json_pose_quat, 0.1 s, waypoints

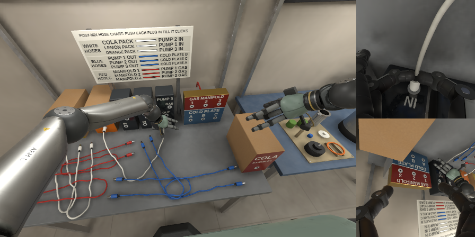R 490 -392 332, 54 38 -75, -58 82 0, 75, tips 0 -47 145, 23 102 129, 0 46 146, -23 102 129. L 687 3 39, 32 -19 -93, 0 98 -20, 1, tips 0 11 128, 23 -79 145, 0 -8 131, -23 -83 143. Base. Camera 131 -13 738, 66 -8 -74, -13 -99 0
{"right": {"position": [0.490, -0.392, 0.332], "rotation": [0.337, -0.283, 0.891, 0.108], "gripper": 0.075, "thumb": [0.000, -0.047, 0.145], "index": [0.023, 0.102, 0.129], "middle": [0.000, 0.046, 0.146], "ring": [-0.023, 0.102, 0.129]}, "left": {"position": [0.687, 0.003, 0.039], "rotation": [0.159, -0.015, 0.982, -0.102], "gripper": 0.001, "thumb": [0.000, 0.011, 0.128], "index": [0.023, -0.079, 0.145], "middle": [0.000, -0.008, 0.131], "ring": [-0.023, -0.083, 0.143]}, "base": [0.000, 0.000, 0.000]}

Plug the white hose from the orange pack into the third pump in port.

{"right": {"position": [0.491, -0.393, 0.331], "index": [0.023, 0.103, 0.129], "ring": [-0.023, 0.103, 0.129]}, "left": {"position": [0.702, 0.004, 0.043], "rotation": [0.160, -0.016, 0.982, -0.103], "gripper": 0.000, "thumb": [0.000, -0.009, 0.113], "middle": [0.000, 0.023, 0.103], "ring": [-0.023, -0.088, 0.141]}}
